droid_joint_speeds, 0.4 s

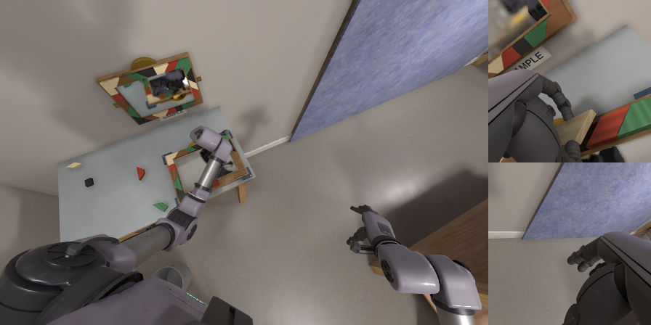R joints -7 56 128 -141 72 -148, 397 -305 140, 0 0 -100, 100 0 0, 96, tips 15 -12 123, 26 105 124, 5 106 125, -16 106 122, -40 102 103. L joints 12 1 89 -34 -81 61, 514 371 35, 2 4 -100, -47 -88 -4, 13, tips 15 -26 108, 22 -63 110, 5 -45 63, -12 -42 56, -28 -40 51. Torso joints 528. Base. Head 25 67. Camera 213 25 757, 35 17 -92, 42 -91 0

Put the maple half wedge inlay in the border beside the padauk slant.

[0.00, -0.01, 0.00, 0.00, 0.00, 0.00, 0.00, 0.000, 0.000, 0.000, 0.000, 0.000, 0.000, 0.000, 0.000, 0.000, 0.000, 0.000, 0.000, 0.000, 0.000, 0.000, -0.07, -0.03, -0.10, -0.18, 0.23, 0.16, 1.00, 0.000, 0.000, 0.000, 0.000, 0.000, 0.000, 0.000, 0.000, 0.000, 0.000, 0.000, 0.000, 0.000, 0.000, 0.000, 0.000, 0.000, 0.000, 0.000, 0.00, 0.00]
